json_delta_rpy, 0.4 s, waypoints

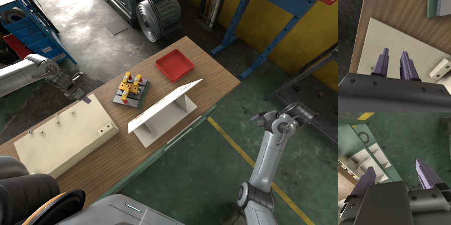R 542 -360 126, 0 0 -100, -74 -67 0, 94. L 356 610 93, 0 0 -100, -25 -97 0, 28. Base. Camera 212 20 778, 34 13 -93, 37 -93 0

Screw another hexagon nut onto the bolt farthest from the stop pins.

{"right": {"position": {"x": -0.1, "y": 0.0, "z": 0.0}, "rotation": {"roll": -0.1, "pitch": 0.0, "yaw": 0.0}}, "left": {"position": {"x": -75.3, "y": 65.8, "z": -9.4}, "rotation": {"roll": -0.1, "pitch": -0.1, "yaw": 28.8}}}
